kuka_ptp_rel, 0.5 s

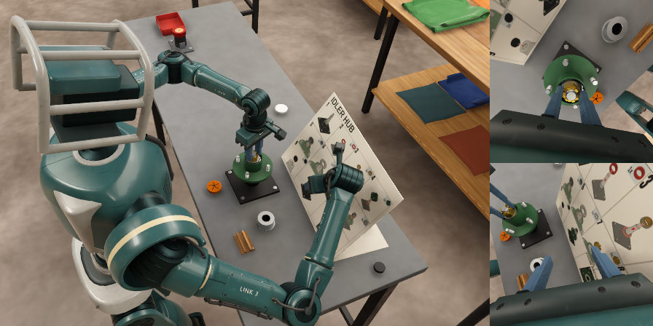R joints 52 34 -40 93 -106 85 -29, 540 -131 187, 20 52 -83, 93 -36 0, 72. L joints 78 29 -82 99 -100 94 -7, 451 89 148, 0 0 -100, -97 -25 0, 29. Torso joints 470. Base. Camera -2 -623 1108, 33 55 -77, 87 -49 1

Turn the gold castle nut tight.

R: PTP_REL {A1 0.02, A2 -0.04, A3 -0.01, A4 -0.10, A5 0.00, A6 -0.01, A7 -0.06}
L: PTP_REL {A1 2.11, A2 0.08, A3 -2.75, A4 -0.10, A5 1.28, A6 -1.70, A7 -58.42}
L: GRIP(0.0)
